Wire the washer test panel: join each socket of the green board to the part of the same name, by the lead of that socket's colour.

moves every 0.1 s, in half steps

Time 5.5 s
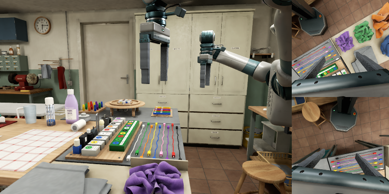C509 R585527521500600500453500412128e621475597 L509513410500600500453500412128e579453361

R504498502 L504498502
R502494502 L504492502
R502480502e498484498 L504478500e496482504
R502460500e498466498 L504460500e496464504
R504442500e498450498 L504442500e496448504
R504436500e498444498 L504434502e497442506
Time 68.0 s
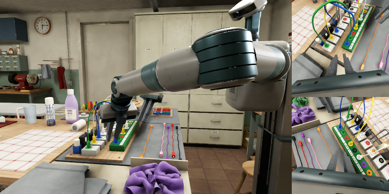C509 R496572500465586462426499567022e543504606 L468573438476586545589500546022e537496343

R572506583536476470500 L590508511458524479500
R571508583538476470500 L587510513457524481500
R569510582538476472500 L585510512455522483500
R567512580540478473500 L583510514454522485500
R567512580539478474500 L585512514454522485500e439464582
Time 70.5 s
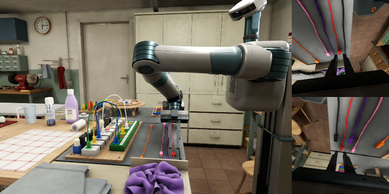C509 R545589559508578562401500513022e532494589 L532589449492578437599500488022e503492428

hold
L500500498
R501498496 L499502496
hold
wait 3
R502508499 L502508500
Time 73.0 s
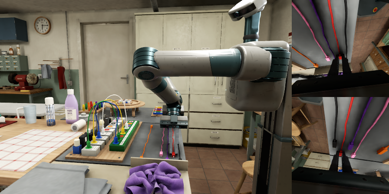C509 R545595558508578562401500513012e531498588 L531595449492578437599500488012e503497428

R483442492476500505500 L493442502525494498500
R465436490468500505500 L486438505533488498500
R444438486462500505500 L475442508538482497500e512438382
R430448485458500504500 L467452509542478498500e519452369
R420458483458500504500 L461462509541476500500
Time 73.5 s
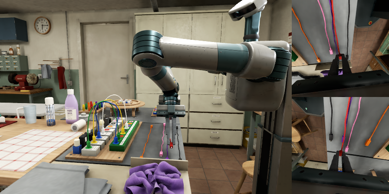C509 R537583556506590543401500512012e541487603 L528584450498590456600500496012e504485408

R416464482459500507500 L459468509541472502500
R412468481459500507500 L458472511540472504500
R412472481461500507500 L458476511540472504500
R410476480461500507500e538502540 L458480511540472506500
R410478480461500507500 L456482512539472507500
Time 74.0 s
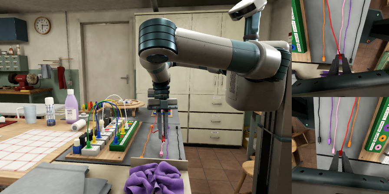C509 R519577552503599516401501513012e551485615 L519578452503599484599500516012e511483383

R407478477459500507500 L455482514539470509500
R407478476459500507500 L455482516538470511500
R408480474459500507500 L455484518538470513500
R406480471461500507500 L456484520536470513500e534518434
R407482467461500507500 L456486522536472515500e533520442
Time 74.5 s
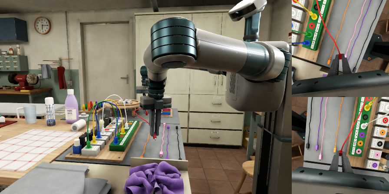C509 R502574548499599490401501512012e555489619 L510575455497600509594500534012e519487366

R408482465461500507500 L453486524535472517500e531522450
R408484463461500507500 L453486526535470519500
R407482459461502507500e476540480 L452486529534470521500
R408482455462502505500 L451484533534470521500
R409484451462502505500 L448486537532470522500
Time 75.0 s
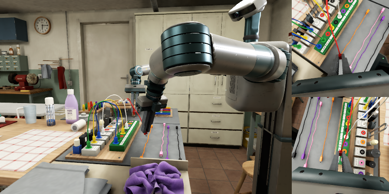C509 R480570539496592461401501513012e551496616 L499572461479592532583500555012e524492357

R411488443464500506500 L446488545531468524500
R411490435463500508500 L442490552529468525500
R411492425463500508500 L436490559528468527500
R413498417464502506500 L431492564526468527500
R415504409464502506500 L426496567526468529500e469570552
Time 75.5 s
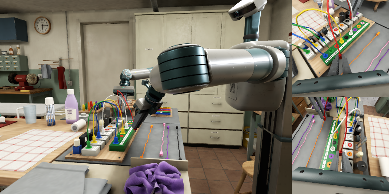C509 R461568526493578438401501512012e542508605 L486571472455579542569500573012e522503360

R418512404466502506500 L420502565524468528500
R429526411470500505500 L419514554520472527500
R444538425476500505500 L423526539515476522500
R467546451485502503500 L447538522
R485544476 L473540508e500542518
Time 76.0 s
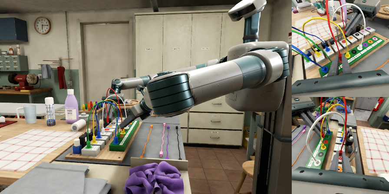C509 R447573510492565424401501512012e534521588 L471574482437565542555500584012e517518371

R498532491498502501500 L493532502e502524509
R504518501 L502520500e501512504
Le499506504
hold
hold
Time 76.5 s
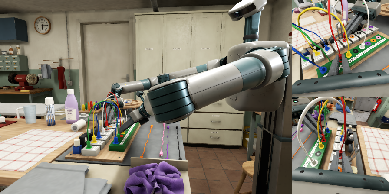C509 R446579508490563423401500513012e534524586 L469579483435563541553500585012e518521371

hold
hold
hold
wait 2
R504496501 L504498501
hold
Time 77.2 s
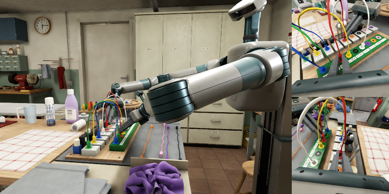C509 R446579508490563423401500513012e534524586 L469579483435564541553500585012e518521371

hold
hold
R503506497 L502504500
R503514495 L502510499
R503520495 L500516498
R502520499 L500518498
